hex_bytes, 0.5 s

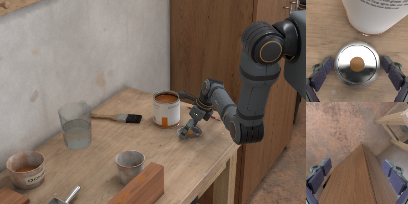R 588 801 1925, 0 100 0, -98 0 -21, 106. L 112 1056 1682, -38 90 20, 46 0 89, 103. Camera 1062, -1 48 88, 100 2 0

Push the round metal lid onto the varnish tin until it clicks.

7F680380480080080000088C7DE5EF8008008001E7
